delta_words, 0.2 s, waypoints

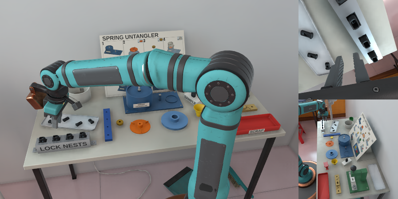R -355 676 755, -22 97 4, -15 1 -99, 21. Base. Camera 771, 0 60 80, 100 0 0

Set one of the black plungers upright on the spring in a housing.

R right 55 down 21 away 48 tipaway 5 cw 20 tipleft 13 B500500500
